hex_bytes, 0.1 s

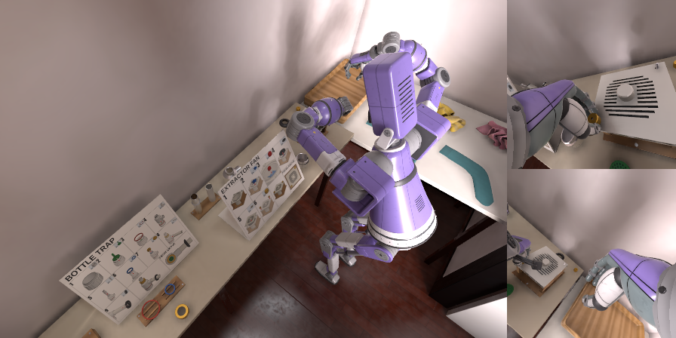R 457 913 1159, 0 100 0, -86 0 51, 27, tips 15 26 124, 24 68 125, 6 67 125, -10 40 66. L 279 1127 1002, 0 100 0, 100 0 -9, 17, tips 16 -30 124, 24 -62 125, 6 -62 125, -10 -42 57. Base. Camera 2097, -2 82 57, 100 2 0

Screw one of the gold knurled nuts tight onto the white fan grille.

800800800800800800B828008008008008008008008008008008008008008008007FF802736D797FF84E80D80B7CD80D8007D980D8007FD80C800800800
